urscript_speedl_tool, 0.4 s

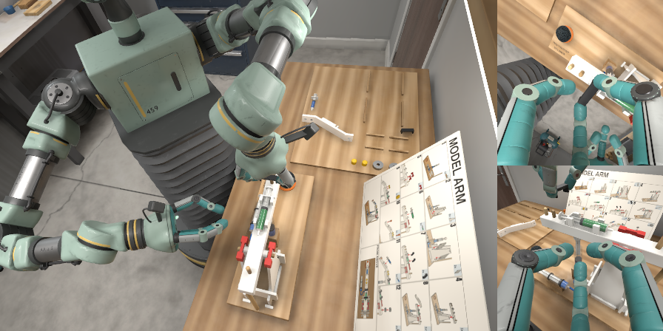R -137 559 269, 94 22 24, 11 49 -87, 20, tips 0 -18 146, 15 9 147, -16 9 147. L -25 502 344, 7 96 27, 72 14 -68, 31, tips 0 27 146, 13 -8 142, -24 -14 146. Base. Camera 799, -11 81 58, 99 13 0

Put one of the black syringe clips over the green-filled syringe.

speedl(in_tool([0.000, 0.000, 0.001, 0.00, 0.00, 0.00]), a=5) # right
rq_move(220) # right
set_thumb([0.000, 0.000, 0.000]) # right
set_index([0.000, 0.000, 0.000]) # right
set_middle([0.000, 0.000, 0.000]) # right
speedl(in_tool([-0.041, 0.021, 0.038, 0.00, 0.00, 0.00]), a=5) # left
rq_move(227) # left
set_thumb([0.000, 0.000, 0.000]) # left
set_index([0.000, 0.000, 0.000]) # left
set_middle([0.000, 0.000, 0.000]) # left
set_base([0.000, 0.000, 0.000])
